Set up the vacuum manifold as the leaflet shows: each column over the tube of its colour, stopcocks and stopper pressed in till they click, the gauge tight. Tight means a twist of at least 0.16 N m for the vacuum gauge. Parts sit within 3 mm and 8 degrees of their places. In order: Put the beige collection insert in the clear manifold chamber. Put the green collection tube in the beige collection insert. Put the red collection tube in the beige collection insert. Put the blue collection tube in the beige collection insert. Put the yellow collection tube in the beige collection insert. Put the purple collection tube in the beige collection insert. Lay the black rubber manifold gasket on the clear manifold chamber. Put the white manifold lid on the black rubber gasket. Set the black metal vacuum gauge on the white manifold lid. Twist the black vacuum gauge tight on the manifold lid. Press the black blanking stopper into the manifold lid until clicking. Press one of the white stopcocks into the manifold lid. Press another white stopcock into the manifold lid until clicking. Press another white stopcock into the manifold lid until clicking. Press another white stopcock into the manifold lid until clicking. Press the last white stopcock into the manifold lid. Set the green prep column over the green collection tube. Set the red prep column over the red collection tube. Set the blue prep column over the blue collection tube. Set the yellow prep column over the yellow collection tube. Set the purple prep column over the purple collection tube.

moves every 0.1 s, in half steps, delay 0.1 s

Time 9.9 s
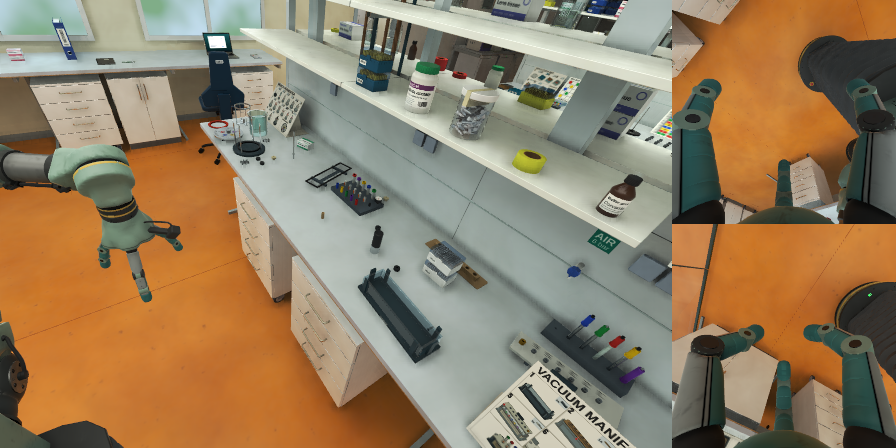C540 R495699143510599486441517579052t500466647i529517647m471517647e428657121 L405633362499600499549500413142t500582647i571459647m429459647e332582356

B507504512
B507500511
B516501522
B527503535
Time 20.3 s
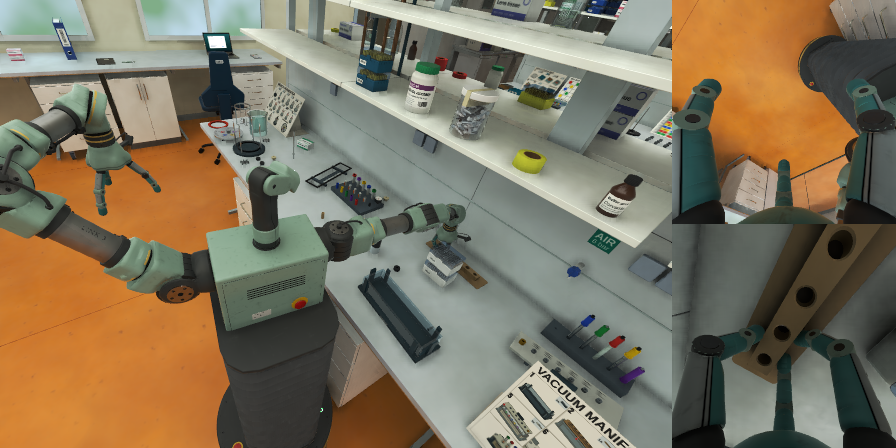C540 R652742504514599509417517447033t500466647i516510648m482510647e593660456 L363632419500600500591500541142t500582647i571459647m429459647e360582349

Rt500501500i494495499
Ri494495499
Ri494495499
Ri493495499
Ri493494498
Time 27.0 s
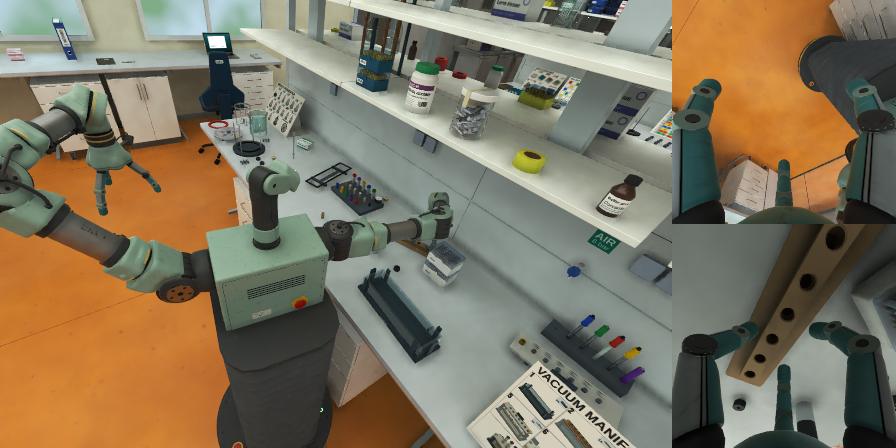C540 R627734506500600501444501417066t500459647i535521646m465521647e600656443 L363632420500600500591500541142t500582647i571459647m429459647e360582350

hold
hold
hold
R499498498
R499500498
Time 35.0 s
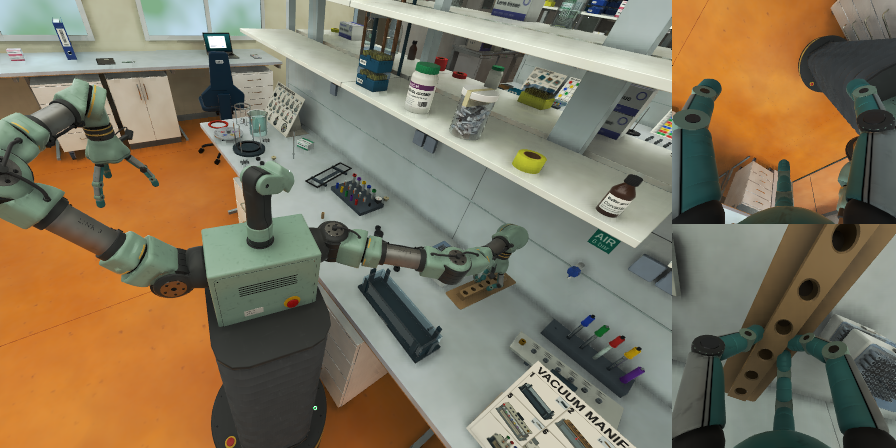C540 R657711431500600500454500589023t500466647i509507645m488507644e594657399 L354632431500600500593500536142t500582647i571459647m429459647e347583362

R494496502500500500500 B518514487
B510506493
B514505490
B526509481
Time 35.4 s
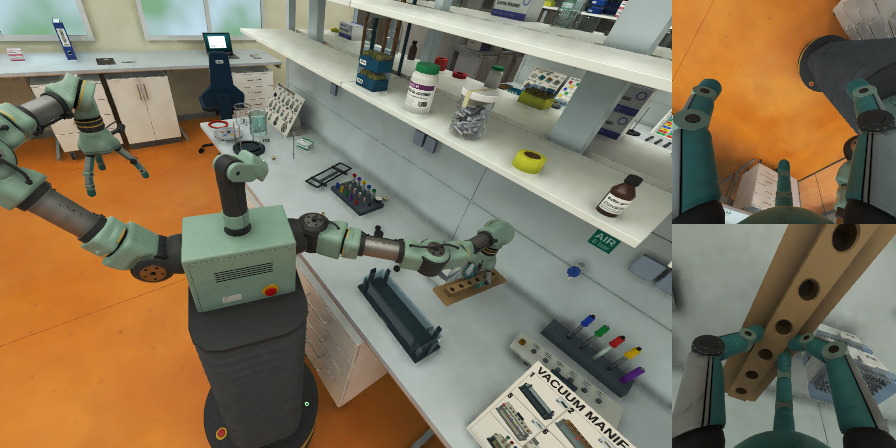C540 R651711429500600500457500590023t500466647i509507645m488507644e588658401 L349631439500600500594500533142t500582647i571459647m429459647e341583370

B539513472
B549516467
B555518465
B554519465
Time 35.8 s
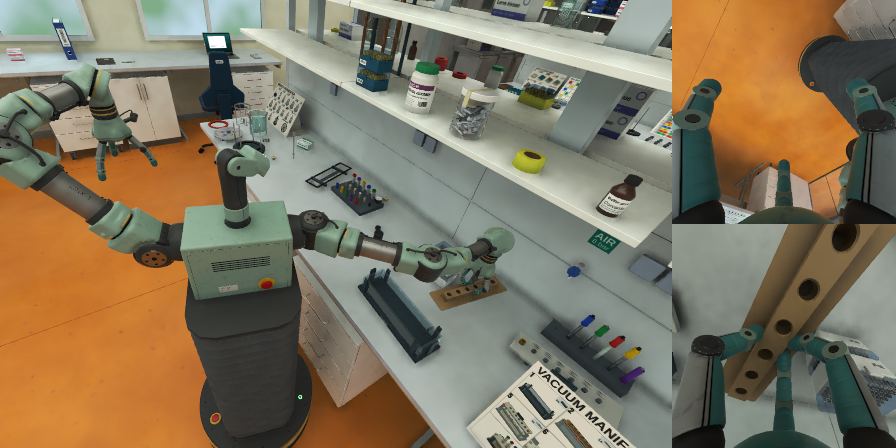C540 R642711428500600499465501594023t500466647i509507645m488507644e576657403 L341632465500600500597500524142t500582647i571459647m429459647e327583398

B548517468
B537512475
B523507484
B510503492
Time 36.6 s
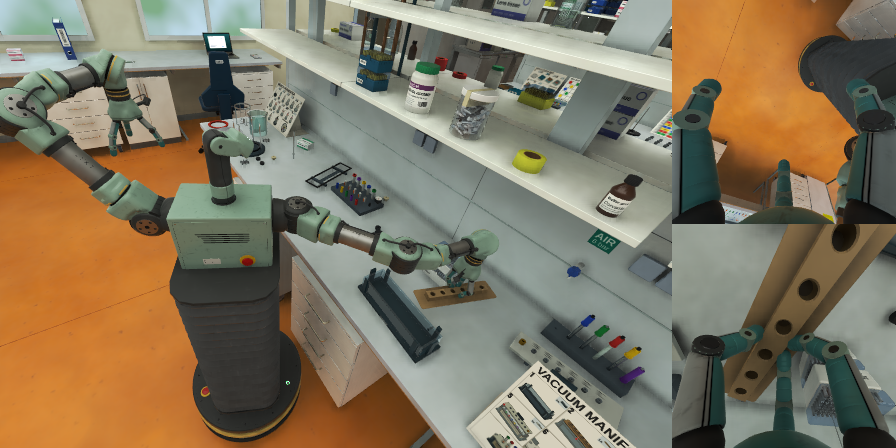C540 R630713421499600501477499597023t500466647i509507645m488507644e559658408 L336630493499600501599501512142t500582647i571459647m429459647e311583431

B547533463
B548534462
B544531465
B535524472
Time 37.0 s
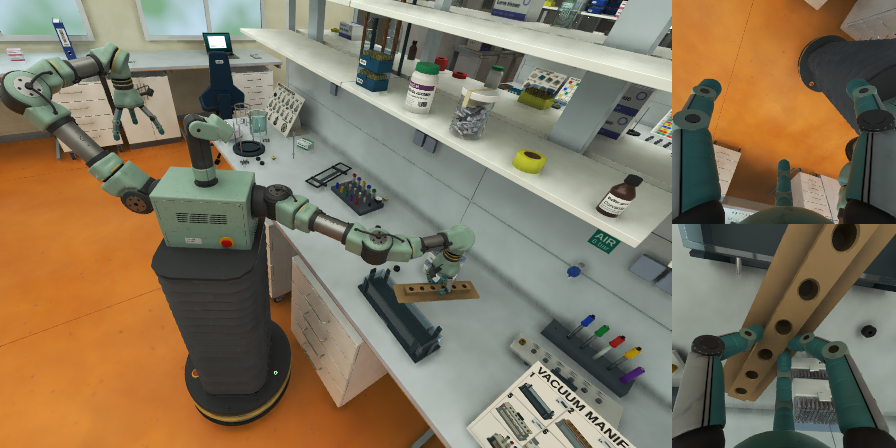C540 R609710422500600499487501599023t500466647i509507645m488507644e541658412 L324633526500600499600500502142t500582647i571459647m429459647e297583461

B522516481
B510507491
B509507492
B519514486
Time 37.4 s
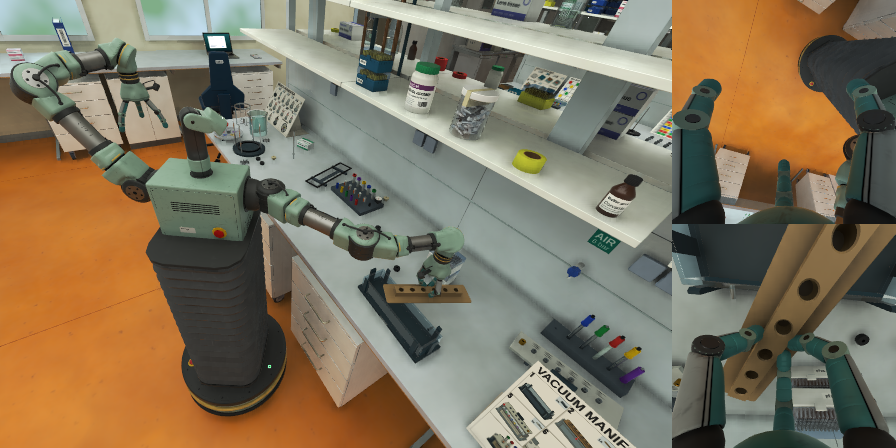C540 R605712418500600500491500600023t500466647i509507645m488507644e535658413 L325631533500600500600500498142t500582647i571459647m429459647e292583471

B529522477
B532523476
B527520480
B515511490
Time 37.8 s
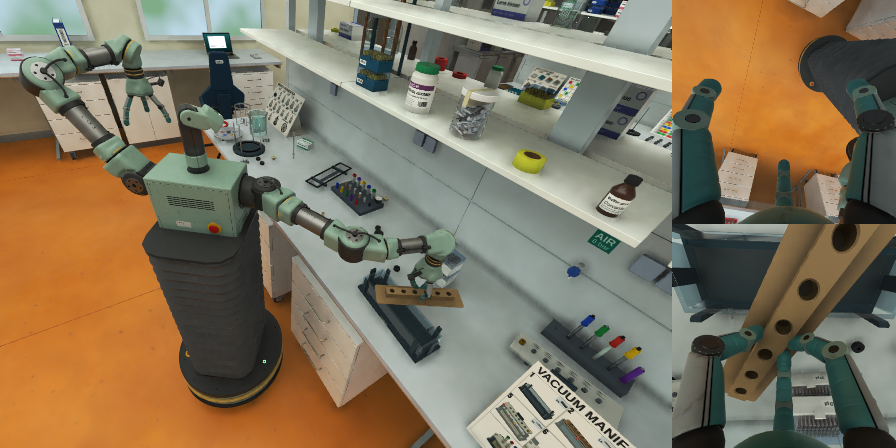C540 R593710420500600499497501600023t500466647i509507645m488507644e523657416 L320633553500600499600500492142t500582647i571459647m429459647e286583492

hold
hold
hold
hold
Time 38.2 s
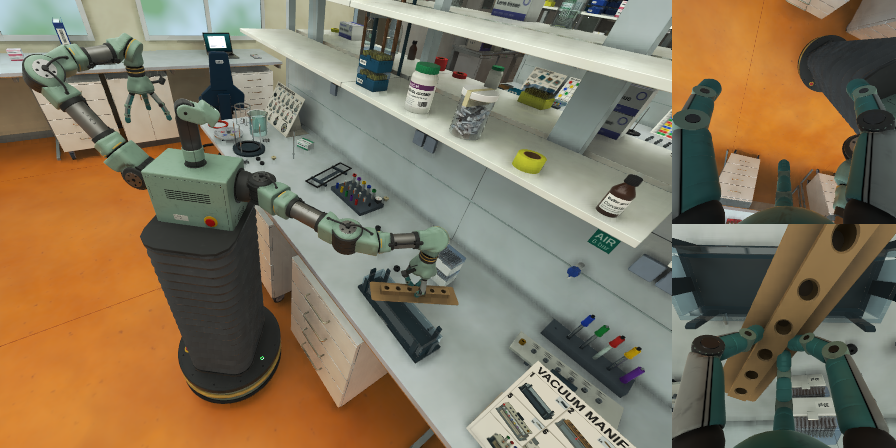C540 R594713416499600500498500600023t500466647i509507645m488507644e523658418 L323631550499600501600501491142t500582647i571459647m429459647e285583491

hold
hold
hold
hold
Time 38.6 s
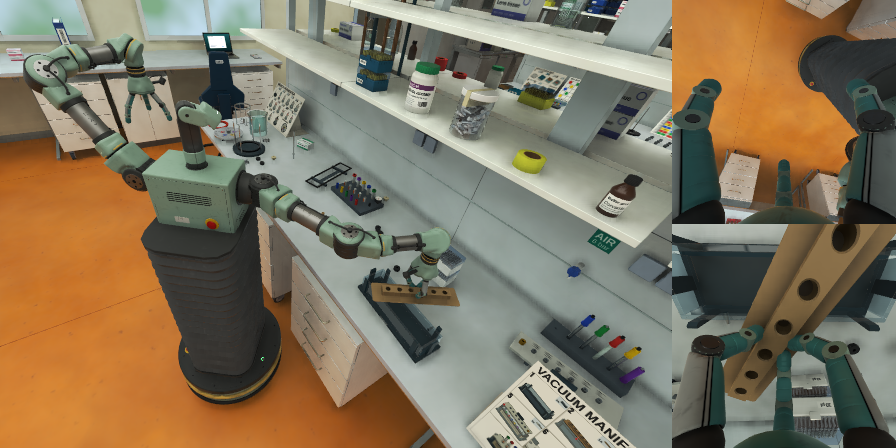C540 R592711419500600499498501600023t500466647i509507645m488507644e523658417 L320632553500600499600500491142t500582647i571459647m429459647e285583493

hold
hold
hold
R496480500
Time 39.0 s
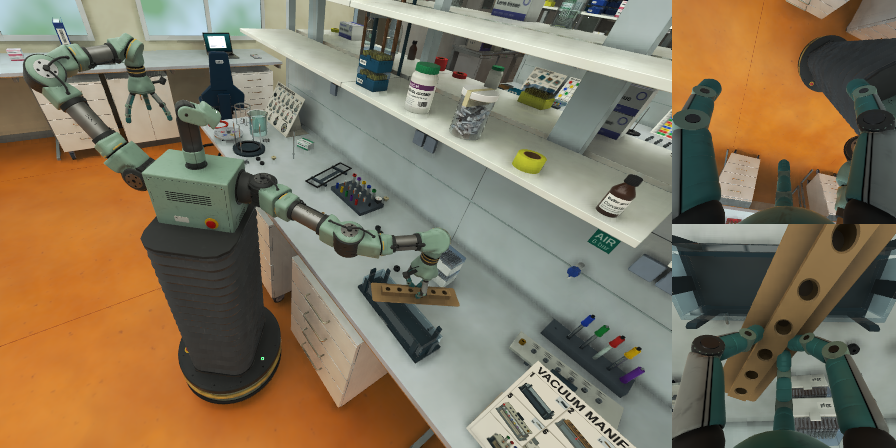C540 R593712418499600500498500600023t500466647i509507645m488507644e523658418 L322631552499600500600501491142t500582647i571459647m429459647e286583493

R494464504
R495454502500508500500
R496456498500518500500
R500474496500538500500
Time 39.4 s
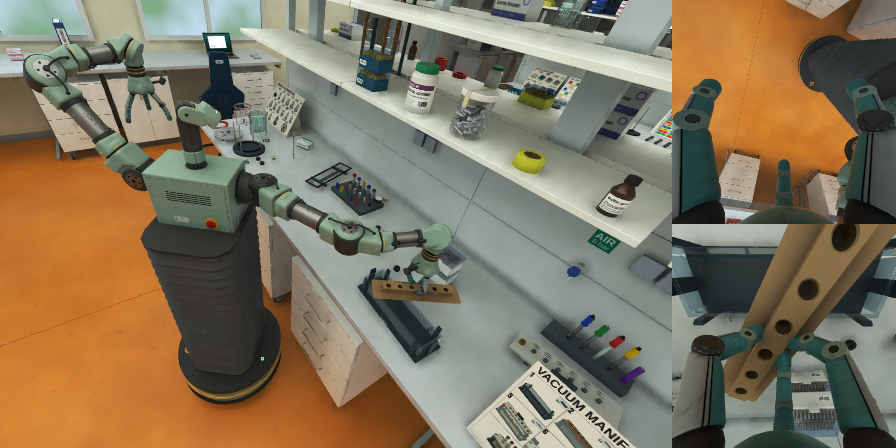C540 R593706418500600500502500600023t500466647i509507645m488507644e523654418 L321632552500600500600500491142t500582647i571459647m429459647e285583493

R500496496498556499500
R500512496500568500500
R497516496500574500500
R498514495500574500500e503510504
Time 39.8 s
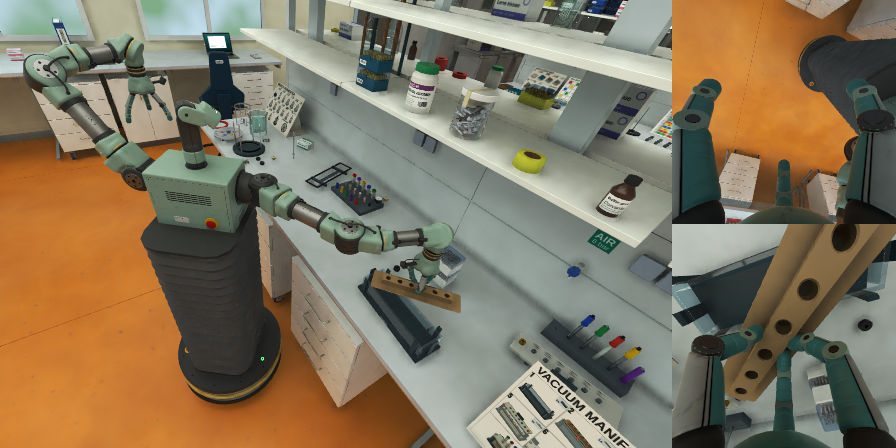C540 R593707418499600500539500592023t500466647i509507645m488507644e524655418 L322632552500600500600500491142t500582647i571459647m429459647e286583493

R497514496498574499500e504504502
R498514495498572499500
R498514495497570501500
R497512496500556500500
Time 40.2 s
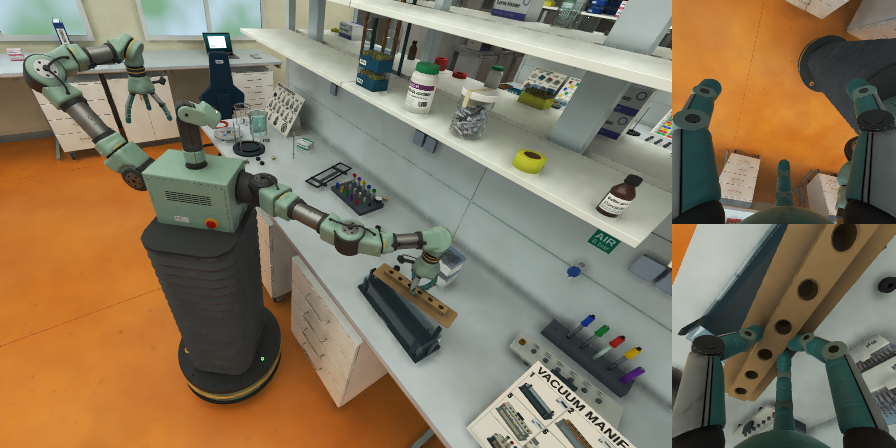C540 R593710417499600499575501567023t500466647i509507645m488507644e524657419 L321632552500600500600500491142t500582647i571459647m429459647e285583493

R498506499500540500500
R497502496500522500500
hold
hold
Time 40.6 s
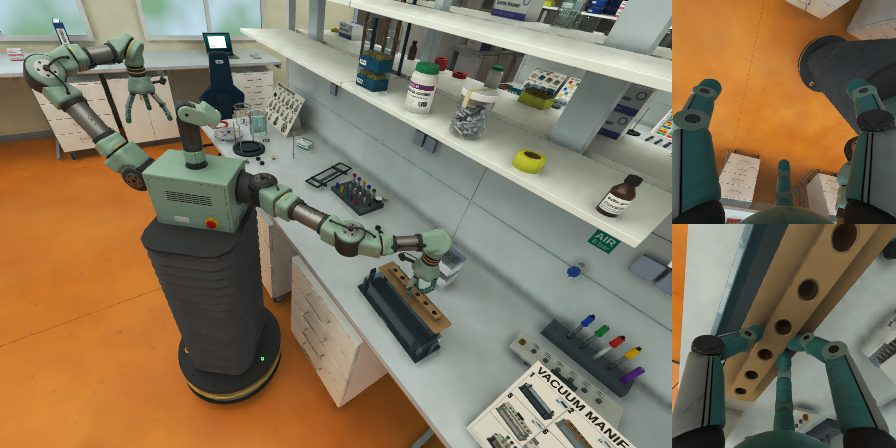C540 R594712417499600499586501552023t500466647i509507645m488507644e524658419 L321632552500600500600500491142t500582647i571459647m429459647e285583493

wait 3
R497496501
hold
hold
R497496501
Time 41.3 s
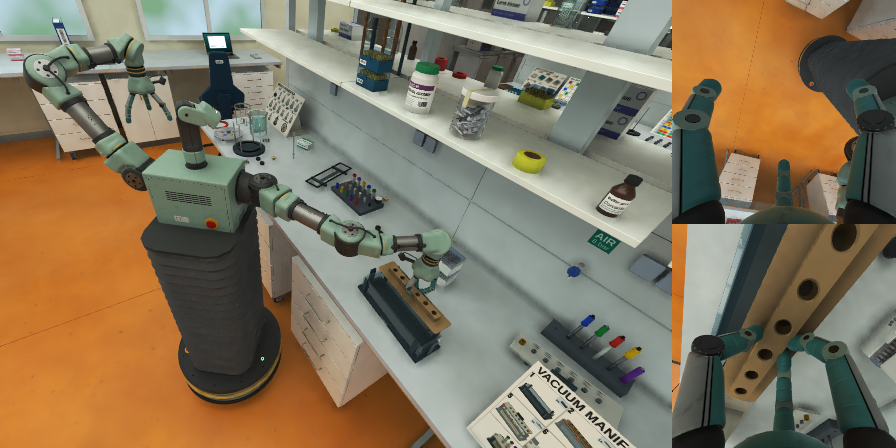C540 R594712417499600499586501552023t500466647i509507645m488507644e524658419 L321632552500600500600500491142t500582647i571459647m429459647e285583493

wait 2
R487498494497500505500
R477504489495500511500
R460516481489500522500
R452528479489500528500
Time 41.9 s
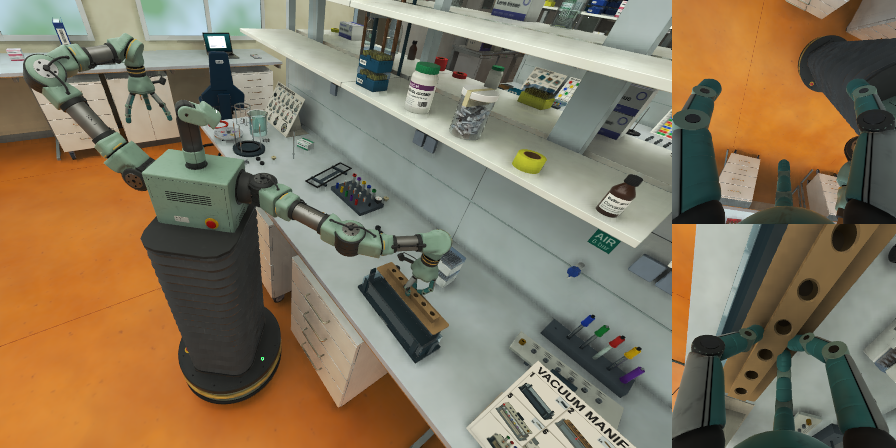C540 R590713416493600496585508552023t500466647i509507645m488507644e524658419 L321632552500600500600500491142t500582647i571459647m429459647e285583493

R461534483490500526500
R478534491491500518500
R491528496
R496520498
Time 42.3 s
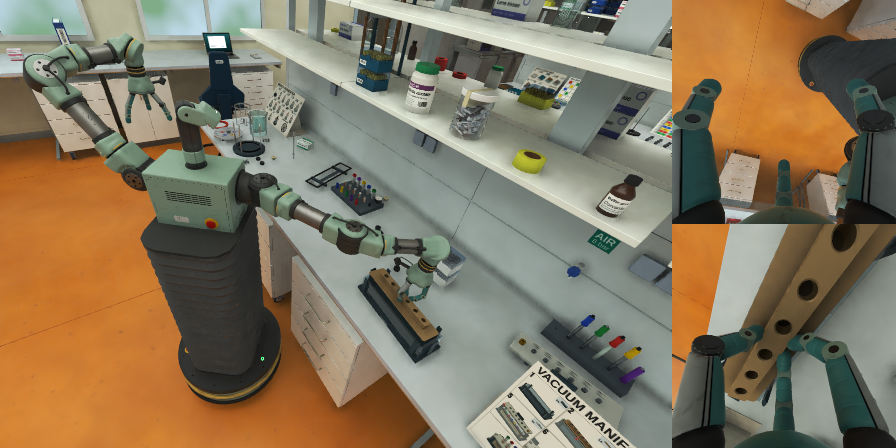C540 R585720413481598491583521551023t500466647i509507645m488507644e526659423 L321632552500600500600500491142t500582647i571459647m429459647e285583493

R499510493
R502502492
R499502493
R499506497
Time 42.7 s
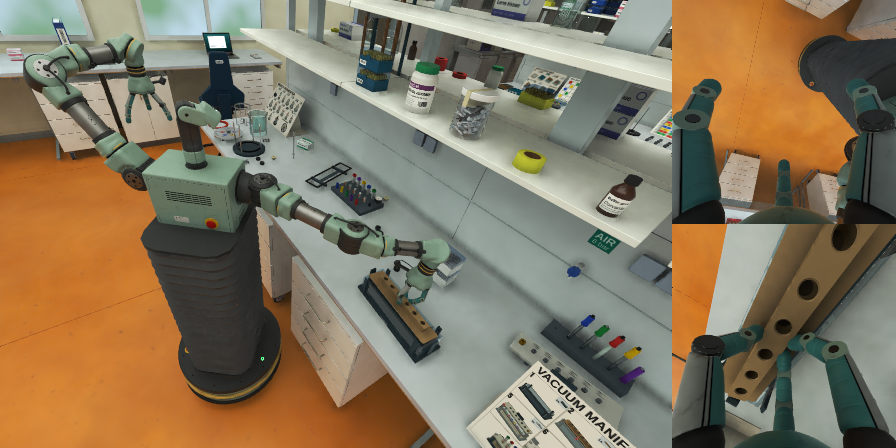C540 R586722413480598491583522551023t500466647i510507645m488507644e527660424 L321632552500600500600500491142t500582647i571459647m429459647e285583493

R500510500
R502510501498500499500
R500512500500500496500
R498514499503500490500
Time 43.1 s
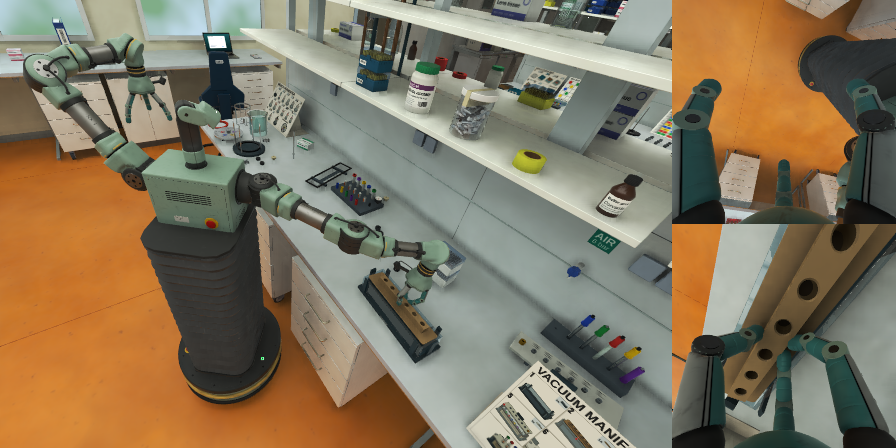C540 R586725413481598490583521551023t500466647i509507645m488507644e527662425 L321632552500600500600500491142t500582647i571459647m429459647e285583493

R493516496506500483500
R489518495511498477500
R488524492515498474500
R488528492514500476500e445538440
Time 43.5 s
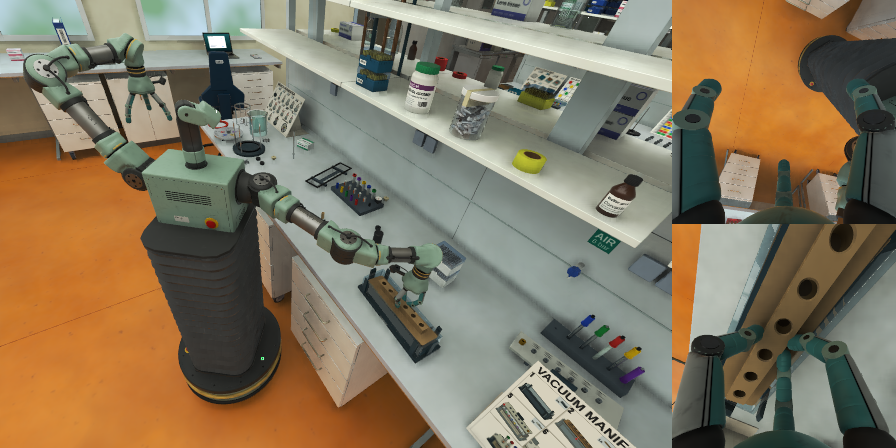C540 R585729413493600495585509552023t500466647i510507645m488507644e519667414 L321632552500600500600500491142t500582647i571459647m429459647e285583493

R492528494511500483500e465528463
R495524496
hold
R499504497
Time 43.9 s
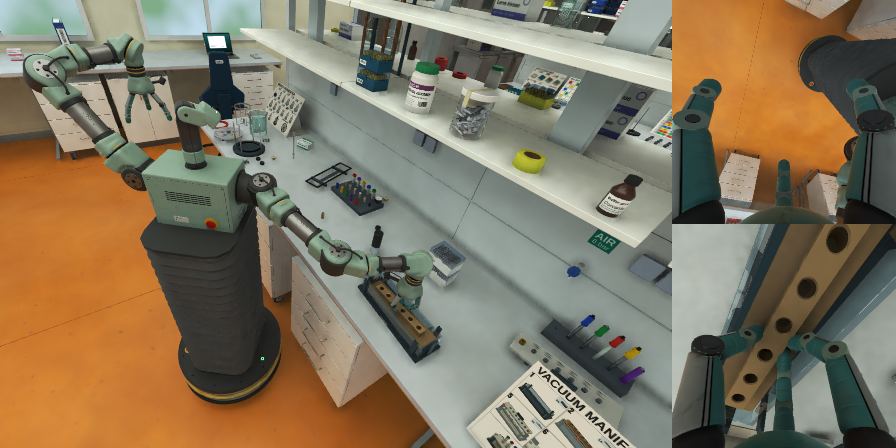C540 R585733413500600500585500552023t500466647i510507645m489507644e515672409 L321632552500600500600500491142t500582647i571459647m429459647e286583493

hold
hold
hold
Rt500508498i499495499m500497500
R498496495t500499500i499500500m500499500
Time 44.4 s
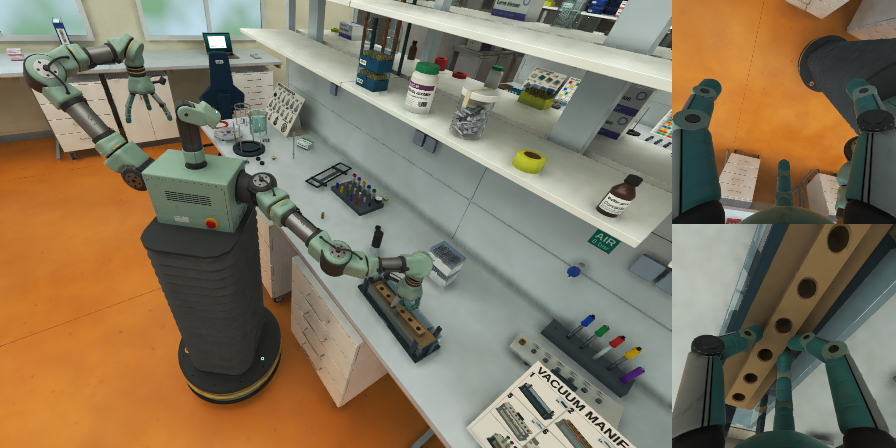C540 R585734413500600500586500552024t500466647i510507645m489507644e515672409 L321632552500600500600500491142t500582647i571459647m429459647e286583493

Rt500498500i501501500m499500500
Rt500498500i503501500m497501500
Rt500497500i504501500m496501500
hold
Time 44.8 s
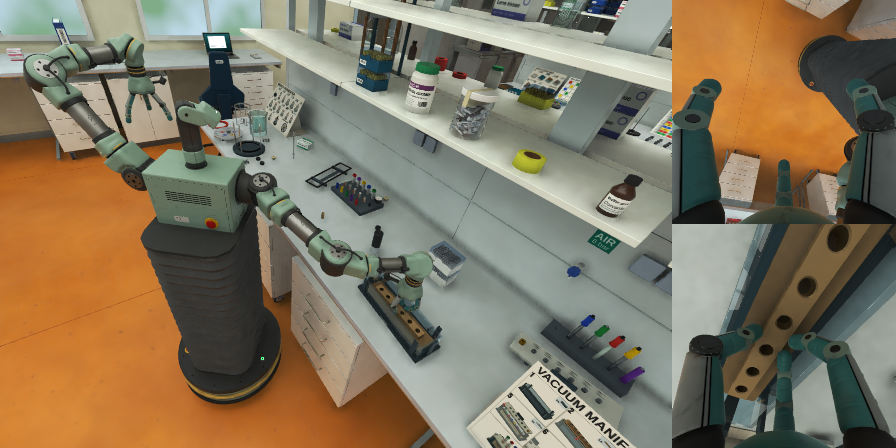C540 R585734412500600500585500552028t500464647i512509645m487508644e515672409 L321632552500600500600500491142t500582647i571459647m429459647e285583493

Rm498501500
R496498498t500496500
hold
Rt500495500m498502501
hold
R496496498t500495500
R496482498t500494500m498503500
R496464498
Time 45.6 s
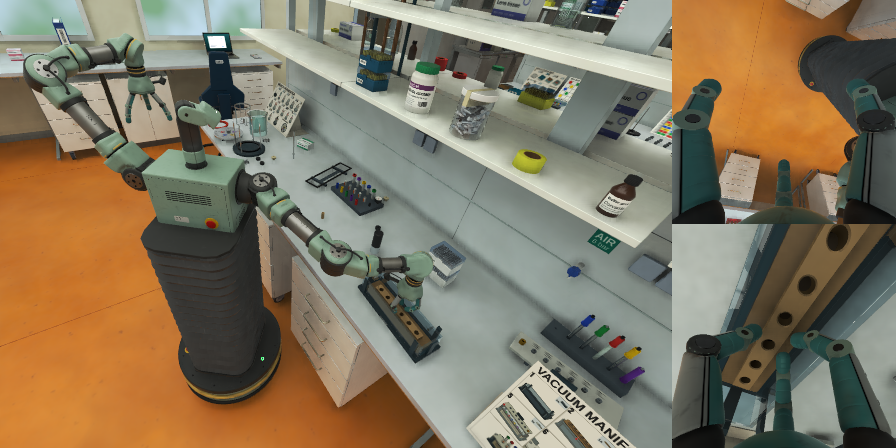C540 R585733412500600500585500552032t500462646i514509646m484508644e515671409 L321632552500600500600500491142t500582647i571459647m429459647e285583493

R496438498t500495501
R497418501t500501501i503502500m497502501
R495410511500498500500t500506500i510505500m493504502
R491416527500496500500t500504500i511505501m492504503
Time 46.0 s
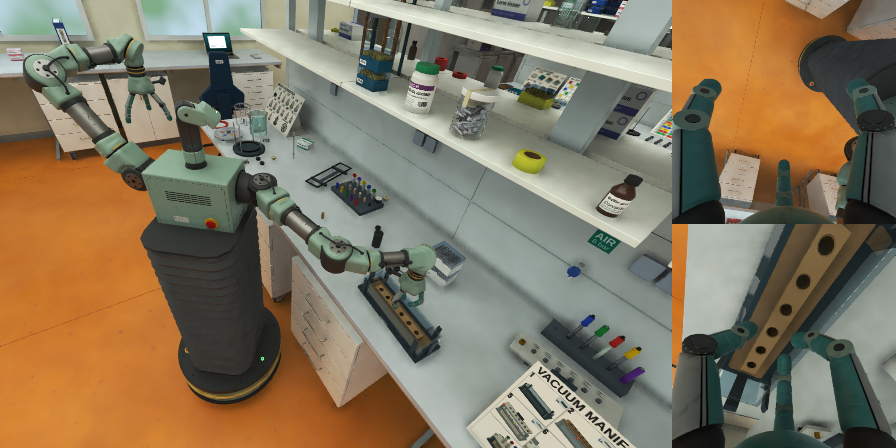C540 R585721412500600500585500552039t500460647i517511646m481512645e514663408 L321632552500600500600500491142t500582647i571459647m429459647e285583493

R484434561500490500500t500506500
R476452591502484501500t500505500i503501501m497501501e499482497
R469468618502480501500t500506500e506500505
R466480630500478500500t500506500
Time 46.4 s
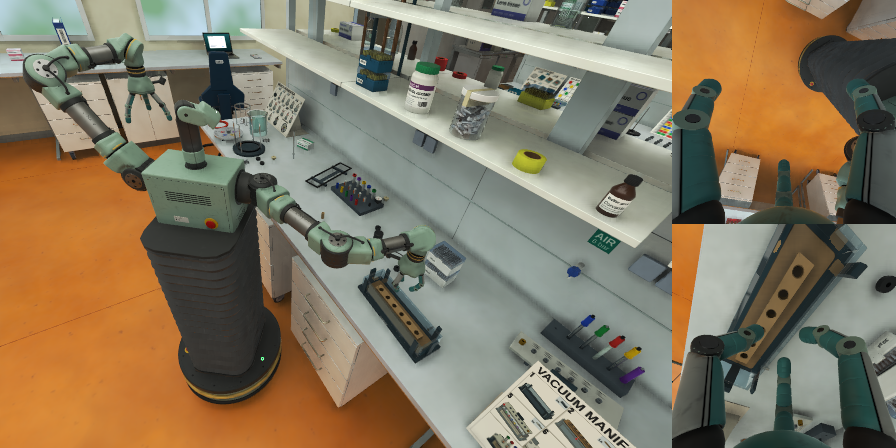C540 R581712426500600500581500559044t500467647i525514647m475514647e514659407 L321632552500600500600500491142t500582647i571459647m429459647e286583493

R462486642500476500500t500502499i497498499m503498499
R460492647500474500500t500505498i492496497m508496497
R460496652502474501500t500502499i498499499m503499499
R459498653502474501500t500506499i495497498m505497498
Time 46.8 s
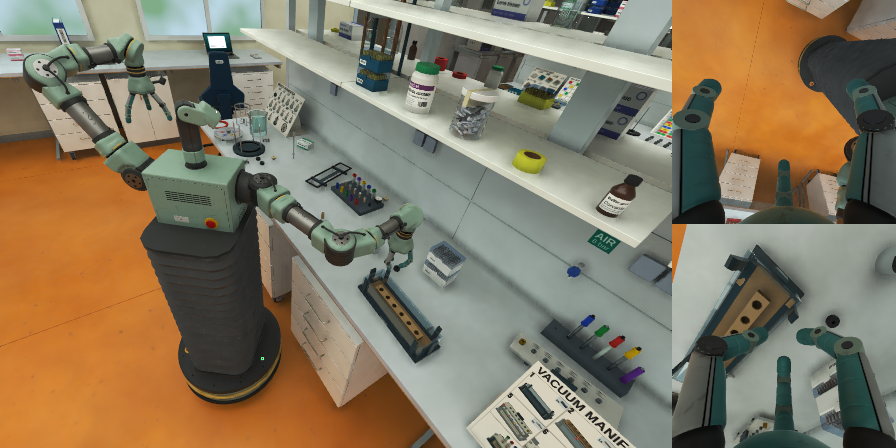C540 R575710452501600499571500571033t500472645i520512645m480512645e518659412 L321632552500600500600500491142t500582647i571459647m429459647e285583493

R459498653502474501500t500498501i502501501m498501501e547512563
R459496653502474501500t500501500i497498500m503498500e551510574
R459496653502474501500t500500501i504502502m496502502e550510580
R460496652502474501500i503501501m497501501e550502589
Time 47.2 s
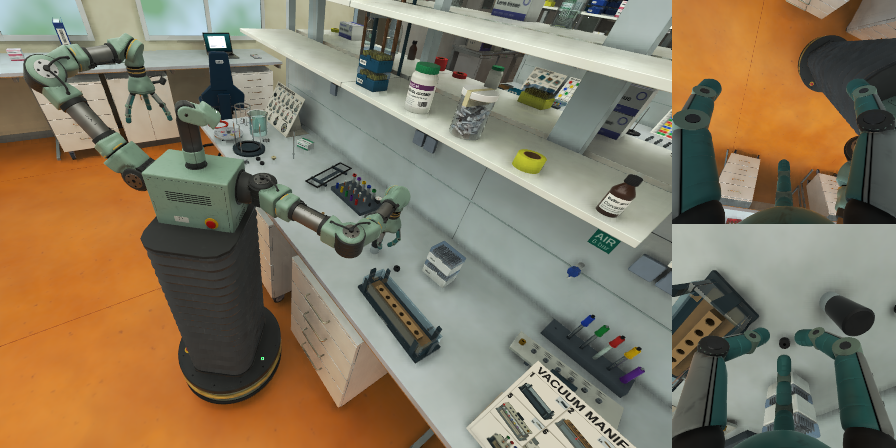C540 R568710480500600500559500581031t500474646i519511646m481511646e527661424 L321632552500600500600500491142t500582647i571459647m429459647e286583493

R460496652500474500500i503502501e549500600
R460496652500474500500t500499500i500501500m500501500
R459496653500474500500t500503499i495498499m505498499
R460496652502474501500t500502500i499500500m501500500
